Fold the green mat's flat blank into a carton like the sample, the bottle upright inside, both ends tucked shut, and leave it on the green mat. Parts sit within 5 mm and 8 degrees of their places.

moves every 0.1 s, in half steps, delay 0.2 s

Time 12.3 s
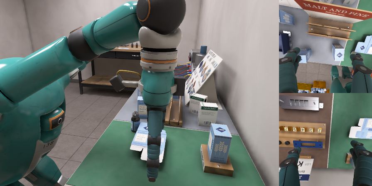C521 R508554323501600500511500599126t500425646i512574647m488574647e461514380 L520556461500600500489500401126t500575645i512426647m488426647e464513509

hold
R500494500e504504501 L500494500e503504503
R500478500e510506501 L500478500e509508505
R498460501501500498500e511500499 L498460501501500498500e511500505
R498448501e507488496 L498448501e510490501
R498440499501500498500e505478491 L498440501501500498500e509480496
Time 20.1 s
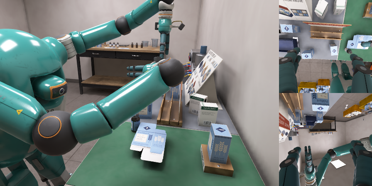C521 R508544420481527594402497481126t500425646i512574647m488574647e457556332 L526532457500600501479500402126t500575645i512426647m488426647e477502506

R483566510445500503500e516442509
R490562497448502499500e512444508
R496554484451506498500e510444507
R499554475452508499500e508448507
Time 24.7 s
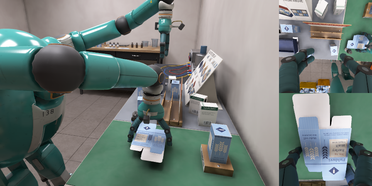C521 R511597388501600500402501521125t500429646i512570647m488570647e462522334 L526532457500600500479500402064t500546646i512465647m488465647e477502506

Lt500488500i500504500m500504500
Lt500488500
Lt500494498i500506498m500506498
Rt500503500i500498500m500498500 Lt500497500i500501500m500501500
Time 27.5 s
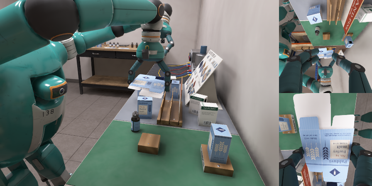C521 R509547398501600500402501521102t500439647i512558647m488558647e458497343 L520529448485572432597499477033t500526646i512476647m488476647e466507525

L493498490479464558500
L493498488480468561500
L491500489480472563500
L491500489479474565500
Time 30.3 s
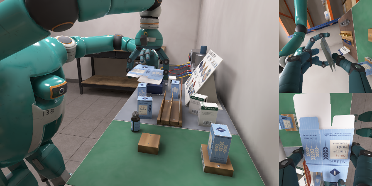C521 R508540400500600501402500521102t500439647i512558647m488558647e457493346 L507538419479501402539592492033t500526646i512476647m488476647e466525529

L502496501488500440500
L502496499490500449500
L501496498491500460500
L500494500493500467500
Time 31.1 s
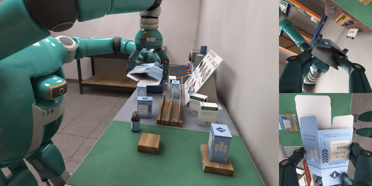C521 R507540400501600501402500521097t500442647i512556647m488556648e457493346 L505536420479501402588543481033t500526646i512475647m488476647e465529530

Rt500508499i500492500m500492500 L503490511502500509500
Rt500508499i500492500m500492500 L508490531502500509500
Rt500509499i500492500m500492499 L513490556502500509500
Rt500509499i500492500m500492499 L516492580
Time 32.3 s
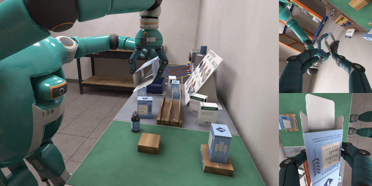C521 R508540400500600501402500521057t500463645i512536646m488536646e457493346 L510533439479501402586548482033t500526646i512475647m488476647e459525536

Ri500498500m500499500
R491510487500476500500t500500501 L506504495504500509500e506494495
R478528467500438500500 L518510489509500526500
R470542452500414500500i500499500 L527512485515498536500
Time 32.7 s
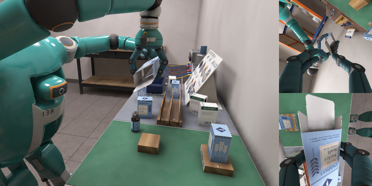C521 R507540400500600501402500521056t500462645i512536647m488535646e457493346 L510533439479501402586548482033t500526646i512475647m488476647e459525536

R468544451499406502500t500501499 L529512486516498538500
R468544453499406502500t500501499e489524438 L527512487514498537500
R468542453501406502500 L527512487514496539500
R468542453501406502500 L527512485514496537500
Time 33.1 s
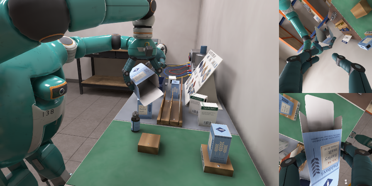C521 R503547393501600500404501473058t500461646i512536647m488535647e456498334 L514535437479504402575565487033t500526646i512475647m488476647e463525532

R468544451500406500500 L527512485514496537500
R468544451500406500500t500501500 L527514485514496537500
R468542453499406502500 L527512487514496537500
R469542456501406502500e475526451 L527512487514496537500
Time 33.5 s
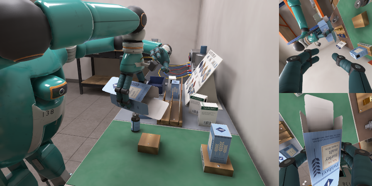C521 R495557381501600500453500412058t500461645i512536647m488535647e453505320 L521539433479509403550586497033t500526646i512475647m488476647e468525527

R470544454501406502500 L527512485514494537500
R469548456499406502500 L527512485514494537500
R472554461500406500500 L527512485516494538500
R480558469502406501500 L520508489511494526500
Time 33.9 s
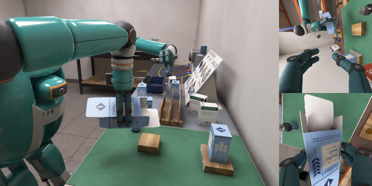C521 R488567371500600500522500402058t500461645i512536647m488535647e447511309 L527542430479514403524597509033t500526646i512475647m488476647e473524522

R486564477502406501500e484532477 L509504496505496512500e505490491
R489566486500410500500
R495564494500418500500
R498560499499442502500
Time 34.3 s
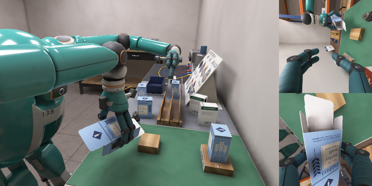C521 R483580364500600501580500441058t500461645i512536647m488535647e442519301 L531544428480518404504598517033t500526646i512475647m488476647e476523517

R500548500500474500500 L500500500
R500536500
R500526500
R500518500
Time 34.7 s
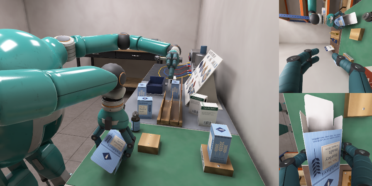C521 R482593363500600500598500480058t500461645i512536647m488535647e443526301 L531544428480518404504598517033t500526646i512475647m488476647e476523517

hold
hold
hold
R500502500m500499500
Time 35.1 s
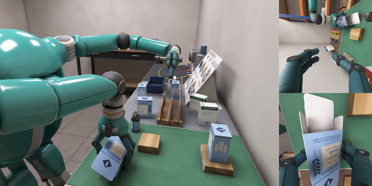C521 R482597363500600500598500479058t500461645i512536647m488535647e443529301 L531544428480518404504598517033t500526646i512475647m488476647e476523517

R500504500t500499500i500501500m500501500
R500506500t500498500i500502500m500502500
R500506500t500497500i500503500m500503500
R500506500t500496500i500504500m500504500
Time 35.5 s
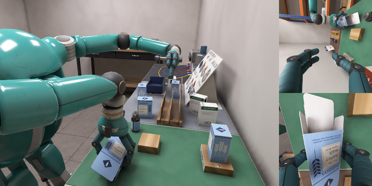C521 R482597363500600500598500479060t500460645i512537647m488536647e443529301 L531544428480518404504598517033t500526646i512475647m488476647e476523517

R500506500t500491500i500510500m500510500
R500506500t500482500i500519500m500518500
R500504500t500474499i500523500m500524500
Ri500520500m500521500
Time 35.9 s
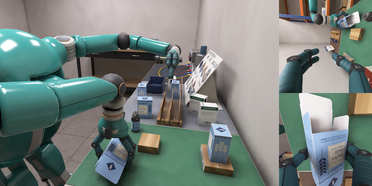C521 R482599363500600500598500479069t500455645i512541647m488541647e443529301 L531544428480518404504598517033t500526646i512475647m488476647e476523517

R500502500t500490499i500512499
Rt500498500
Rt500501501
Ri500501500
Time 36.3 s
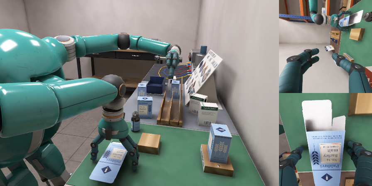C521 R482599363500600500598500479118t500431645i512566647m488566647e443530301 L531544428480518404504598517033t500526646i512475647m488476647e476523517

hold
hold
R500496500
R500482500
R500464500
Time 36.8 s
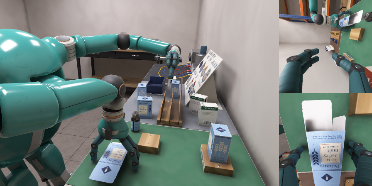C521 R482599363500600500598500479118t500432646i512567647m488567647e443530301 L531544428480518404504598517033t500526646i512475647m488476647e476523517

R500448500
R500442500500508500500
R500462500500544500500e498474499
R501486502501582498500e499484502
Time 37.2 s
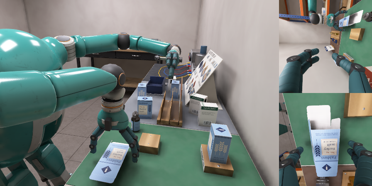C521 R482590363501600500598500479118t500432646i512567647m488567647e442526301 L531544428480518404504598517033t500526646i512475647m488476647e476523517

R499496502499600498500
R501496502499604498500
R501498504501604498500
R501498504503604497500
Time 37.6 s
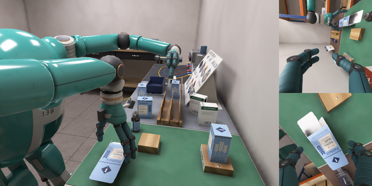C521 R482587363502600499568498427118t500432646i512567647m488567647e442522301 L531544428480518404504598517033t500526646i512475647m488476647e476522517

R499498504503604497500e500494500
R499498502501604496500
R499500502501604496500
R501502504503604497500
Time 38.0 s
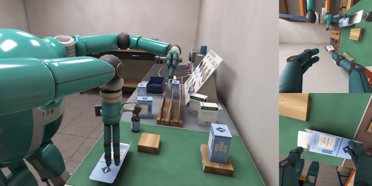C521 R482586364503600500496500400118t500432646i512567647m488567647e442522301 L531544428480518404504598517033t500526646i512475647m488476647e476523517

R501504504505604497500
R499504502505604497500e500496500
R499504502505604497500
R499504502503604497500
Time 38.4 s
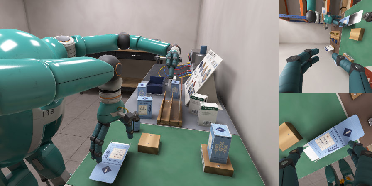C521 R482587365505600499426503432118t500432646i512567647m488567647e443522301 L531544428480518404504598517033t500526646i512475647m488476647e476523517

R501504502505604497500
R501504502505598497500
R500502500503562497500
hold
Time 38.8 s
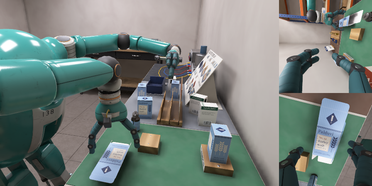C521 R482588365506600499400506504118t500432646i512567647m488567647e443522301 L531544428480518404504598517033t500526646i512475647m488476647e476523517

hold
hold
R496506501519500508500t500509500i500492500m500493500
R491512502534500512500t500512500i500488500m500489500
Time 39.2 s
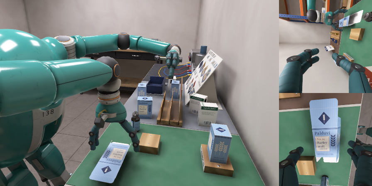C521 R482588365507600499403507522118t500432646i512567647m488567647e443523301 L531544428480518404504598517033t500526646i512475647m488476647e476523517

R492520500533500509500t500511500i500488500m500489500
R494528500523498507500t500507500i500495500m500491500
R496534501512498503500t500505500i500495500m500496500e488516490
R499534502504500501500t500501500i500499500m500501500
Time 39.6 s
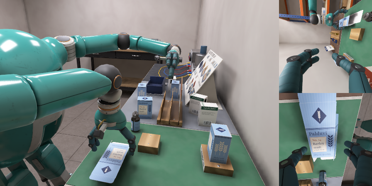C521 R481590366501599516402498522098t500442646i512557647m488558647e437527296 L531544428480518404504598517033t500526646i512475647m488476647e476523517

R500528500t500497500i500495500m500497500
R500522500t500498500i500498500m500498500
R500512500t500501500i500498500m500499500
Rt500509500i500494500m500495500
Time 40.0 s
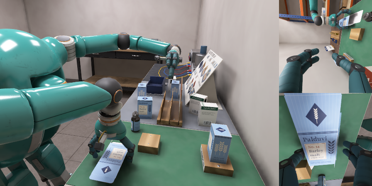C521 R480598366500598522402495521092t500444646i512553647m488554647e436530295 L531544428480518404504598517033t500526646i512475647m488476647e476523517

Rt500503500i500498500m500499500
Rt500507500i500495500m500495500
Rt500499500i500492500m500493500
Ri500490500m500490500
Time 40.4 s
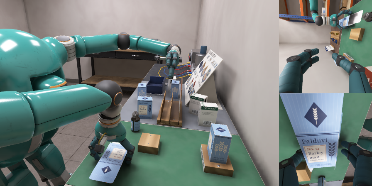C521 R480599366500598522402495521084t500449646i512549647m488550647e436531295 L531544428480518404504598517033t500526646i512475647m488476647e476523517

Ri500496502m500494502
Ri500496502m500495502
Ri500496502m500495502
Ri500494501m500493501
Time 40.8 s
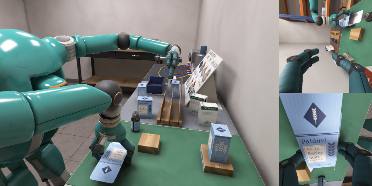C521 R480599366500598522402495521077t500448646i512542648m488543648e436531295 L531544428480518404504598517033t500526646i512475647m488476647e476523517

Rt500500499i500494500m500492500
Rt500499499i500493500m500492500
Ri500493500m500492500
Rt500498500i500494501m500492500
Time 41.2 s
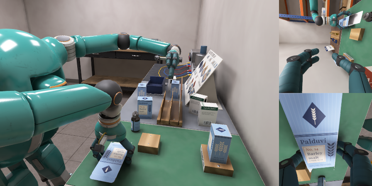C521 R480599366500598522402495521072t500447646i512538649m488536649e436531295 L531544428480518404504598517033t500526646i512475647m488476647e476523517

Rt500498500m500492499
Rt500499501i500497500m500491499
Ri500497500m500491499
hold
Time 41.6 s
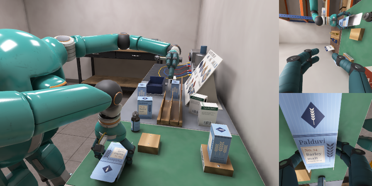C521 R480599366500598522402495521069t500445645i512532650m488530649e436531295 L531544428480518404504598517033t500526646i512475647m488476647e476523517

hold
R496500501
R491500502
R487498502
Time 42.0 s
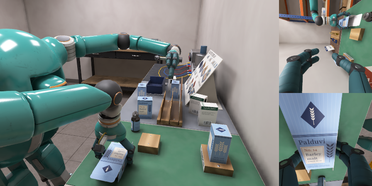C521 R480599366500598522402495521068t500443646i512530649m488527649e436531295 L531544428480518404504598517033t500526646i512475647m488476647e476523517

R487498502
R489498501
R491498502
hold
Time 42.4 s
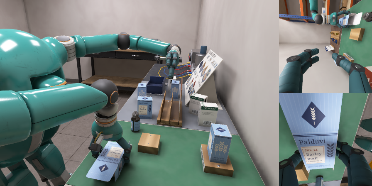C521 R478598367500598522402495521068t500443646i512530649m488526649e435531294 L531544428480518404504598517033t500526646i512475647m488476647e476523517

hold
Rt500505500i500502499m500499499
Rt500508499i500492499m500493499
Rt500510500i500493500
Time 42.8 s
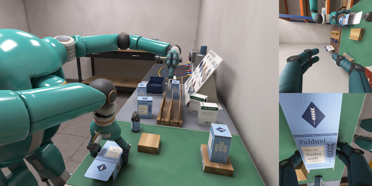C521 R477598367500598522402495521068t500443646i512530649m488526649e435531294 L531544428480518404504598517033t500526646i512475647m488476647e476523517

Rt500510499
Rt500510501i500493500m500492499
Ri500492499
Rt500507503
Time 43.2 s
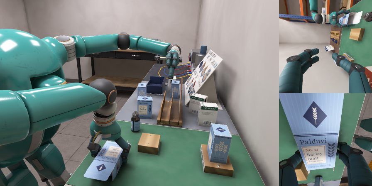C521 R477598367500598522402495521064t500447645i512528650m488527650e435531294 L531544428480518404504598517033t500526646i512475647m488476647e476523517

Rt500506503
hold
hold
hold
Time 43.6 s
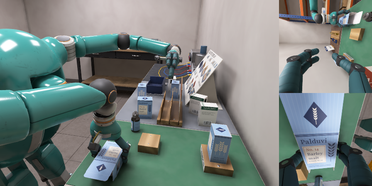C521 R477598367500598522402495521064t500446647i512527650m488526650e435531294 L531544428480518404504598517033t500526646i512475647m488476647e476523517

hold
R502454501
R503406503
R513390514
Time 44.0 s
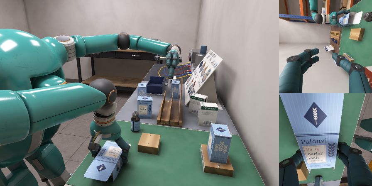C521 R477597367499598522402495521064t500445647i512527650m488526650e435531294 L531544428480518404504598517033t500526646i512475647m488476647e476523517

R524398526
R537406538
R546414549e547456553 L499500496
R549418554498500499500 L496500478
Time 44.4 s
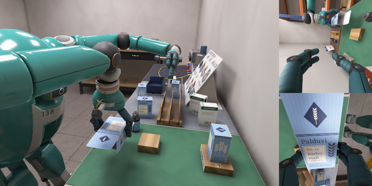C521 R481574371500598522402495521064t500445647i512527650m488526650e437521296 L531544428480518404504598517033t500526646i512475647m488476647e476523517

R550418556 L491500458
R551418554 L490500449
R551420554 L488500447
R551420554 L488498449
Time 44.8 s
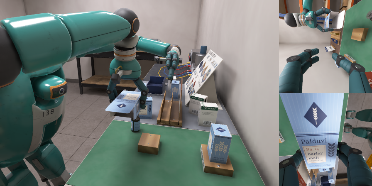C521 R492555383500598521402495521064t500445647i512527650m488526650e448512309 L529544422480518404504598517033t500526646i512475647m488476647e477523516

R548424551 L489498453
R528452533 L494500471
hold
L501500498
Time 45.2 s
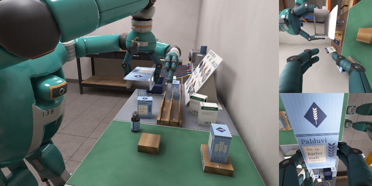C521 R502538394500598522402495521064t500445647i512527650m488526650e455503326 L527543411480518404504598517033t500526646i512475647m488476647e479523512

hold
hold
hold
L485510487500504500500t500497499i500502499m500502499
L467520476502506499500t500493498i500505499m500504499
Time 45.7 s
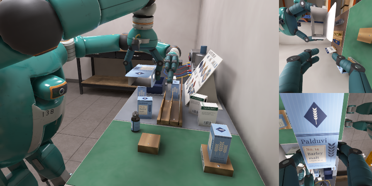C521 R502538394500598522402495521064t500445647i512527650m488526650e456503328 L527544411480518404504598517033t500526646i512475647m488476647e479523512

R500500500500498500500 L457516483t500497500i500502500m500502500
L458504502t500495499i500504500m500504500
L477498529t500503501i500499501m500499501
L495500553502500501500
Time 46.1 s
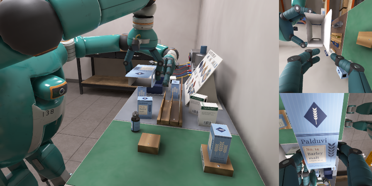C521 R502538394500598522402495521064t500445647i512527650m488526650e456503328 L521546407477519404505598518026t500521644i512478646m488478646e479523513

L491504568509500498500
L474510569516502496500
L467534551520502495500
L467558526522500496500
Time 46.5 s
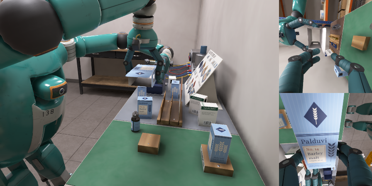C521 R502538394500598522402495520064t500445647i512527650m488526650e456503328 L518547417478522405505598521029t500523645i512478647m488478647e473521521

L479546500516500496500
L492518485
L498492485504500499500e504488493
L498474493e499476496
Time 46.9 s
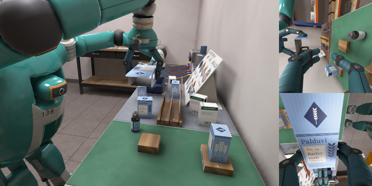C521 R502538394500598522402495520064t500445647i512527650m488526650e456503328 L511556424479535409508594534029t500524645i512478647m488478647e468519526

L497464495504500499500
L498466493504500499500
L498466491
L498466493m500499500
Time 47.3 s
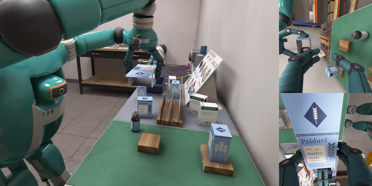C521 R502538394500598522402495520064t500445647i512527650m488526650e456502328 L511551422479538410509593537029t500524645i512478647m488478647e469515525

L498474491498500499500
R500500500 L496484486496500501500
L495494482
L497498482i500499500m500498500
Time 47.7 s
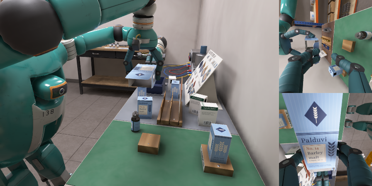C521 R502538394500598522402495520064t500445647i512527650m488526650e456503328 L510545420479538410509592537029t500524645i512478647m488478647e468512524

L498500485498500499500m500499500
L495502490496500501500
L475506501482500505500
L454508509471500506500
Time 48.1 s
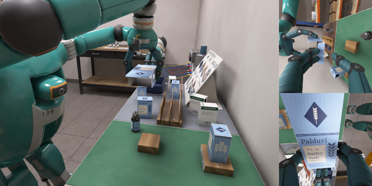C521 R502538394500598522402495520064t500445647i512527650m488526650e456503328 L509544417479537409509593535030t500524645i512477647m488477647e469512523

L441510516477500506500
L438506513487500502500m500501500
L451508496
L470510481498502501500
